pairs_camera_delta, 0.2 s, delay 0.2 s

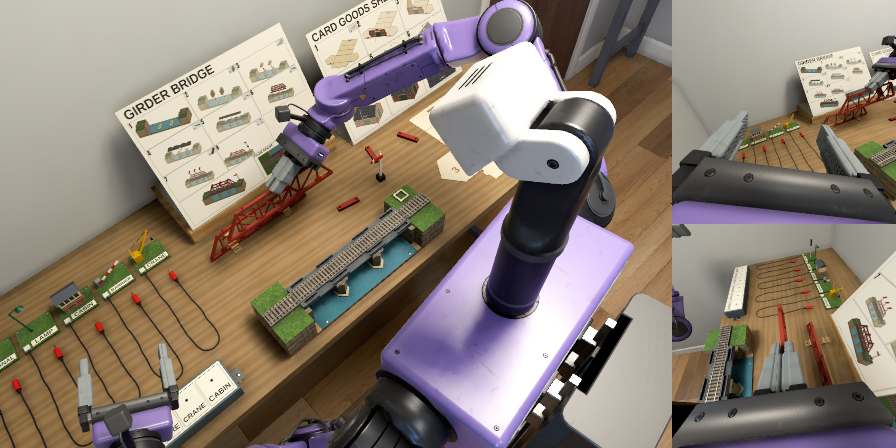R -123 -79 1029, -58 79 19, -64 -59 49, 5. L -306 202 734, -38 -67 64, 90 -10 42, 94. Base. Camera 964, -9 -58 -81

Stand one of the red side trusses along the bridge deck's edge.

R: position x=+92 y=+48 z=-39 rotation rx=-0.4 ry=-0.2 rz=-1.0 grip=-5 | L: position x=+0 y=+0 z=+0 rotation rx=+0.0 ry=+0.0 rz=+0.0 | base forward=+0 left=+0 turn_left=+0.0
